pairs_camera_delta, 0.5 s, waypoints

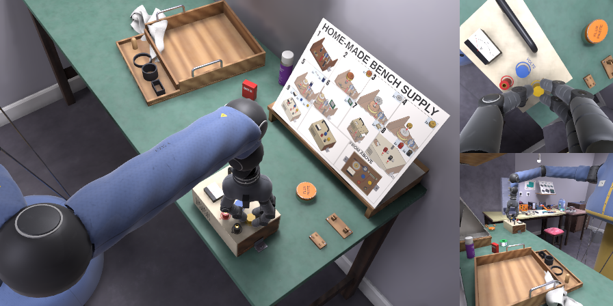R 47 154 1199, 7 59 80, 99 2 -10, 10, tips 0 -17 177, 15 15 177, -15 17 178. Base. Camera 1159, 0 -59 -80

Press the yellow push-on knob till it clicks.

position x=+1 y=-2 z=-2 rotation rx=+0.1 ry=+0.1 rz=-0.1 grip=+9 thumb thumb_x=+0 thumb_y=-5 thumb_z=+0 index index_x=+0 index_y=+5 index_z=+0 middle middle_x=+0 middle_y=+5 middle_z=+0 | base forward=+0 left=+0 turn_left=+0.0
